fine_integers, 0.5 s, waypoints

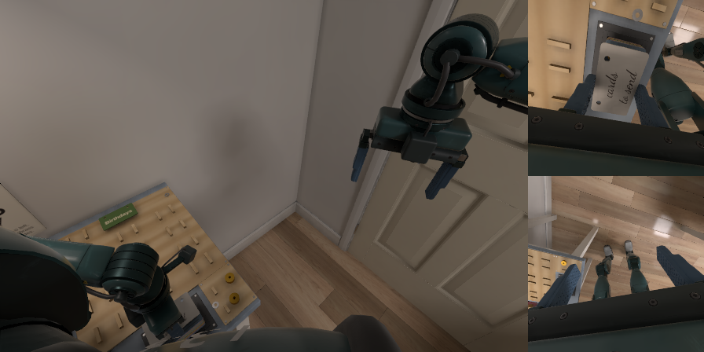R 463 -74 336, 0 0 -100, 0 -100 0, 110. L 199 267 76, 0 0 -100, -49 -87 0, 57. Base. Head 20 43. Camera 107 29 628, 69 25 -68, 34 -94 0
46345,-7392,33557,31411,-5,-2,11000,19903,26698,7649,-30385,7885,-24,5698,0,0,0,3519,7506

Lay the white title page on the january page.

46361,-7399,33566,31412,-5,-3,11000,19828,26381,7203,-30402,7905,-4,4897,2,-1,-1,3494,7500
